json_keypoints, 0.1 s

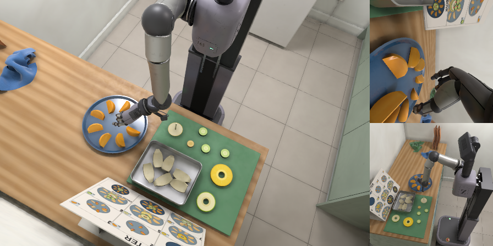R 466 -183 84, -10 -69 -72, 97 -23 10, 47, tips 13 -1 104, 13 81 105, 5 36 62, -9 34 55. Base. Camera 800 160 1016, -42 -11 -90, -44 89 10
{"arm": {"points": [478.0, -100.6, 170.4, 434.0, -175.2, 80.8, 499.0, -190.9, 87.2], "thumb": [12.7, -1.2, 104.3], "index": [13.0, 80.6, 105.4], "middle": [5.0, 36.5, 62.4], "ring": [-8.8, 34.1, 54.9]}, "base": [0.0, 0.0, 0.000]}

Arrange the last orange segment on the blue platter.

{"arm": {"points": [437.6, -82.2, 148.4, 387.2, -158.2, 63.4, 450.0, -181.1, 73.6], "thumb": [11.9, -0.7, 104.3], "middle": [5.0, 36.5, 61.9], "ring": [-8.8, 34.1, 55.0]}, "base": [0.1, -0.1, 0.000]}
